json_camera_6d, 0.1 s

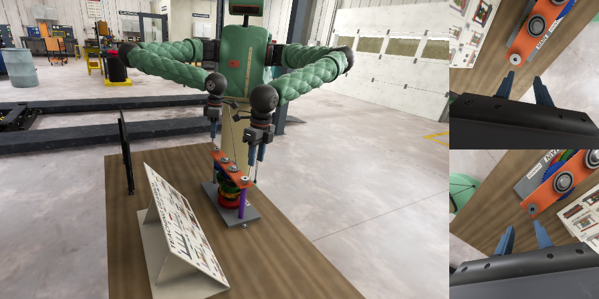R -47 -71 1035, -6 90 43, -5 43 -90, 41. L 106 35 814, -6 90 43, 69 -28 67, 40. Base. Camera 1395, 6 -90 -43
{"right": {"position": [-0.047, -0.071, 1.035], "rotation": [0.997, 0.077, -0.021, -0.052, 0.427, -0.903], "gripper": 0.041}, "left": {"position": [0.106, 0.035, 0.814], "rotation": [-0.726, -0.331, 0.603, 0.685, -0.276, 0.674], "gripper": 0.040}, "base": [0.000, 0.000, 0.000]}

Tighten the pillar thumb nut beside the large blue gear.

{"right": {"position": [-0.063, -0.104, 1.051], "rotation": [0.997, 0.077, -0.021, -0.053, 0.429, -0.902], "gripper": 0.041}, "left": {"position": [0.131, 0.012, 0.811], "rotation": [-0.726, -0.333, 0.602, 0.685, -0.277, 0.674], "gripper": 0.040}, "base": [0.000, 0.000, 0.000]}
